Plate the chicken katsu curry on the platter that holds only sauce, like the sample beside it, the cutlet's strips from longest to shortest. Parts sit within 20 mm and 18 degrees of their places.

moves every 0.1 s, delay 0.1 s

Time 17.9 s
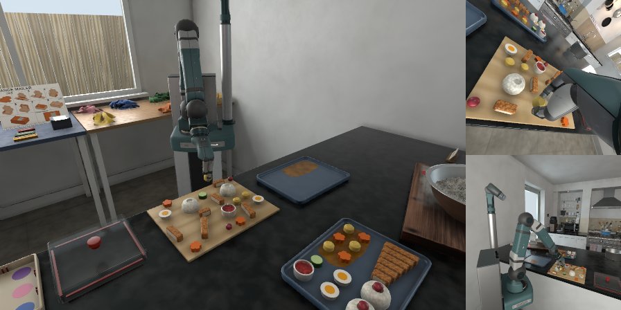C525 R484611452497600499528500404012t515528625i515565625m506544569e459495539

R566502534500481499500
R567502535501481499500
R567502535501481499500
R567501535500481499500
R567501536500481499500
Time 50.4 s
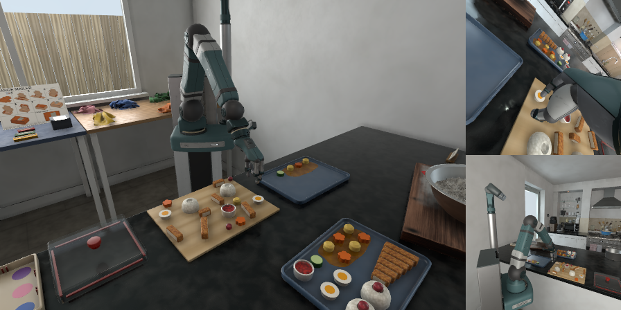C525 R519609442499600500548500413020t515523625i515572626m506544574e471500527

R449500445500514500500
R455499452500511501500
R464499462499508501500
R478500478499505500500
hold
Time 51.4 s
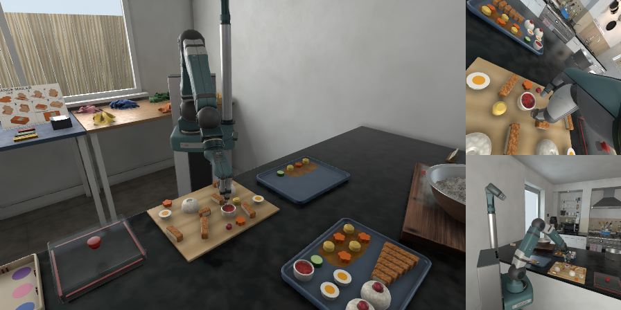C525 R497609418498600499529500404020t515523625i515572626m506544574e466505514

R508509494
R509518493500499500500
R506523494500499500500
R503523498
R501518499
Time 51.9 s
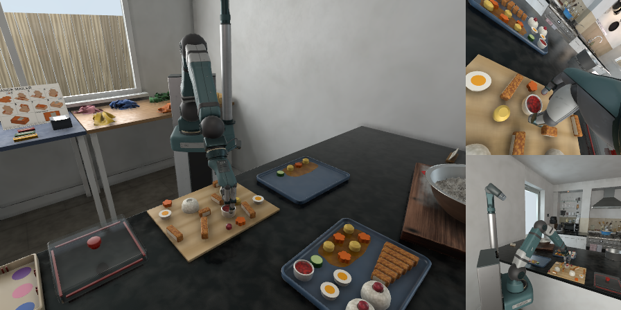C525 R500618415498600500531500405036t515512625i515582626m506544574e469509507

R501511500
R500506500
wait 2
R500500501
hold
R500500500t500506500i500495500
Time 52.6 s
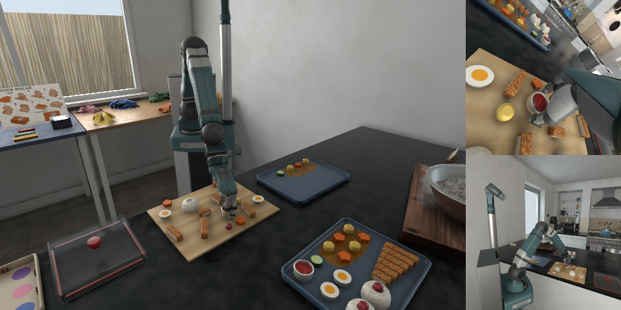C525 R500621415498600500531500405036t515512625i515582626m506544574e469511506

hold
Ri500495500
Rt500504500i500494500
Rt500504500i500494500
Rt500504500i500498500
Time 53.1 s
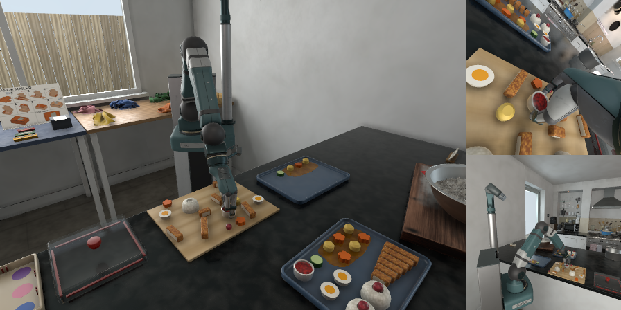C525 R500621415498600500531500405027t515517625i515575626m506544574e469511506

Rt501503499i501497499m500500499
Rt501504499i501496499m500500497
R500498500t501505499i501494499
R500489500m500500497
R502478502500499500500m500500497
R509471514500497500500
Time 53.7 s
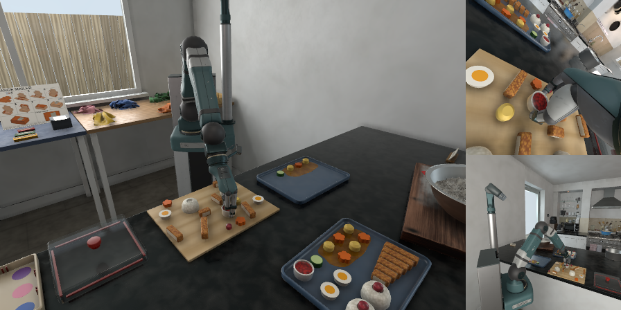C525 R500619415498600499531500405026t515518624i515574625m506544571e469510507

R519471527500495500500
R529482540500492500500
R534494547500490500500
R537501550500489500500
R538502552501488500500
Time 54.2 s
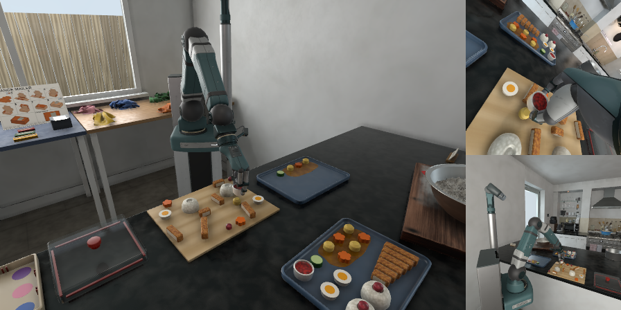C525 R511609430498600499541499409026t515518624i515574625m506544569e469502520

R539502552501487500500
R539502553501487500500
R539502552501487500500
R538502551501487500500
R534502544500488500500
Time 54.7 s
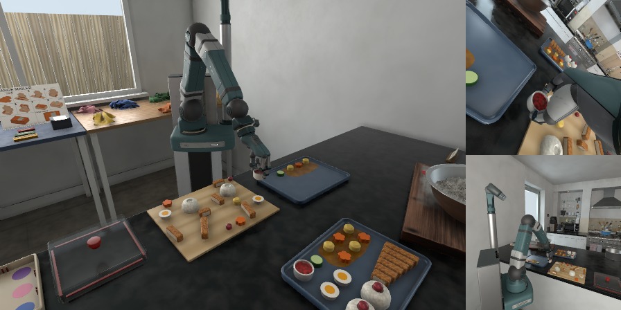C525 R529610456498600499561500420026t515518624i515574625m506544569e471498532

R527501534500491499500
R516500520501495499500
R507500509501498500500
hold
hold
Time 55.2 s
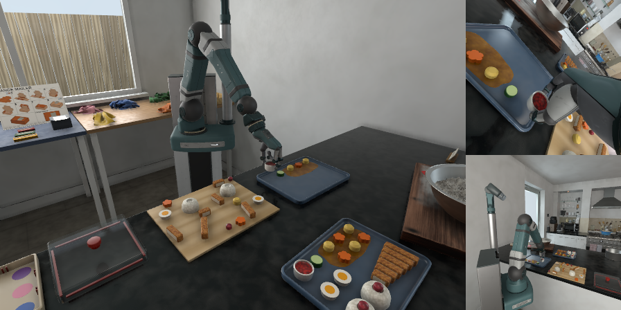C525 R540610471498600499571500429026t515518624i515574625m506544569e473498536

hold
hold
R500509500
R500519500
R500524501
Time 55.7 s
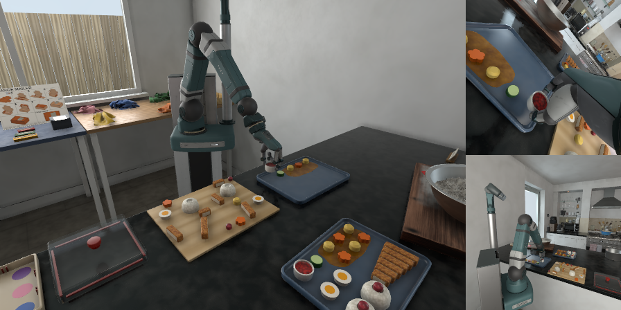C525 R540614471498600499571500429026t515518624i515574625m506544569e475499534

R500522501
R500514501
R500506500
R500502500
hold
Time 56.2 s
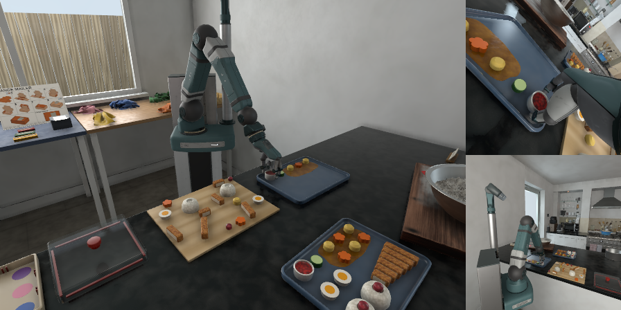C525 R540621471498600499571500429026t515518624i515574625m506544569e478500530

hold
hold
Rt500502500i500497500
Rt500501500i500499500
Rt500498500i500502500
Rt500496500i500504500
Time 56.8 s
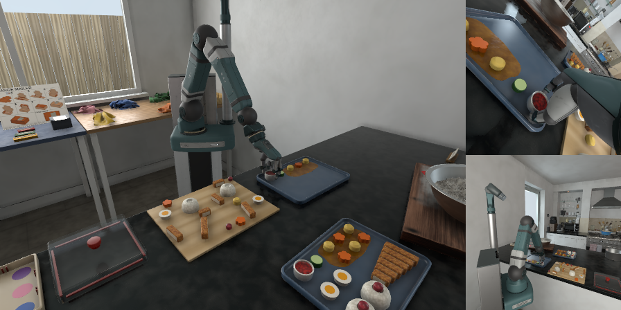C525 R540621471498600499571500429027t515518625i515575625m506544569e478501530

hold
Rt500498500m500500501
Rm500500503
Ri500501500m500500504
hold
Rm500500502
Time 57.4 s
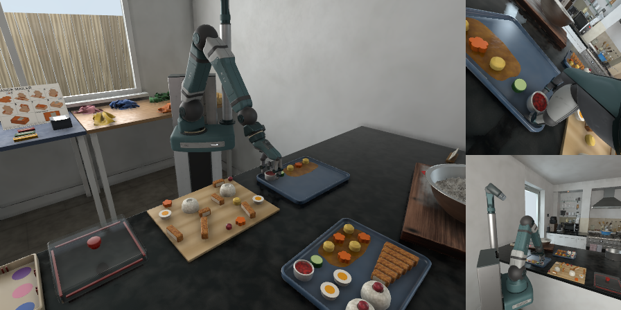C525 R540621471499600499571500429032t515514624i515578625m506544572e478501530

R500493500
R500482500m500500501
R495473491499501500500
R488471475498503501500
R481478459498505502500
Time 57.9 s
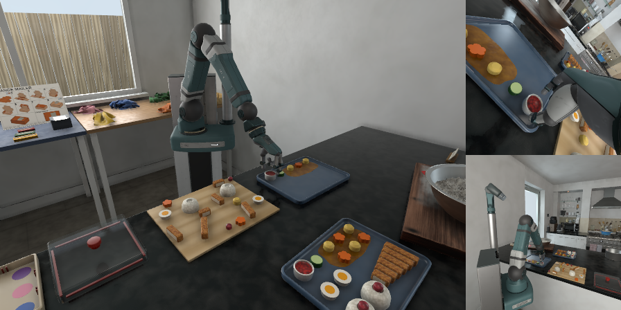C525 R540614470498600498571500429032t515514624i515579625m506544574e475499533

R476490447497506503500
R473500442497506504500
R471503440496505504500
R470503439496505504500
R470503439496504504500
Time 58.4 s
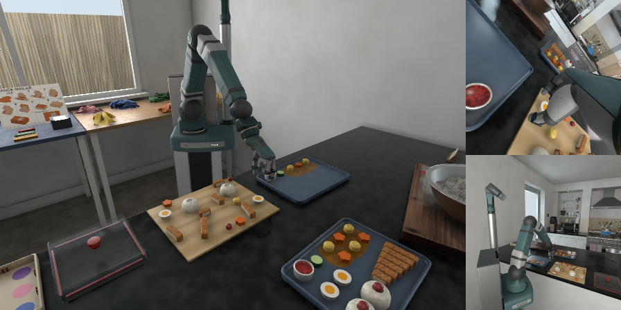C525 R527609441492599493563500422032t515514624i515579625m506544574e474502522

R470503440496504504500
R470503440497503504500
R473502445497503504500
R477502454497502503500
R484502470498501502500
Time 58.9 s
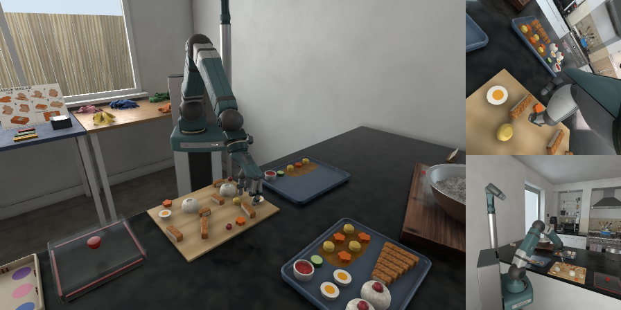C525 R513611411485598490558500418032t515514624i515579625m506544574e473511506

R492501486
hold
hold
R499500500
hold
